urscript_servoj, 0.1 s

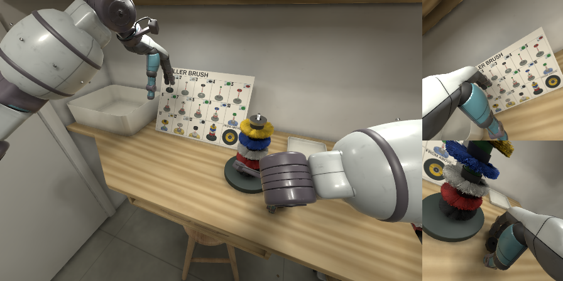R joints 136 37 -113 134 -128 98 -51, 604 -99 803, 5 -3 -100, 87 -49 6, 54, tips 21 19 153, 34 93 155, 9 95 154. L joints 106 55 -42 105 61 -94 35, 790 340 1039, 0 0 -100, -100 0 0, 119, tips 22 14 152, 30 -130 154, 6 -130 154. Torso joints 290. Camera 259 22 1253, 77 20 -60, 25 -97 0
servoj([2.3690, 0.6506, -1.9659, 2.3450, -2.2289, 1.7092, -0.8938]) # right
rq_move(139) # right
set_thumb([0.021, 0.019, 0.153]) # right
set_index([0.034, 0.093, 0.155]) # right
set_middle([0.009, 0.095, 0.154]) # right
servoj([1.8424, 0.9618, -0.7243, 1.8284, 1.0716, -1.6449, 0.6150]) # left
rq_move(0) # left
set_thumb([0.022, 0.014, 0.152]) # left
set_index([0.030, -0.130, 0.154]) # left
set_middle([0.006, -0.130, 0.154]) # left
set_torso([0.290])

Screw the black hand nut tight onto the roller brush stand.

servoj([2.3671, 0.6491, -1.9691, 2.3444, -2.2344, 1.7112, -0.8912]) # right
rq_move(158) # right
set_thumb([0.021, 0.020, 0.153]) # right
set_index([0.034, 0.091, 0.155]) # right
set_middle([0.009, 0.094, 0.154]) # right
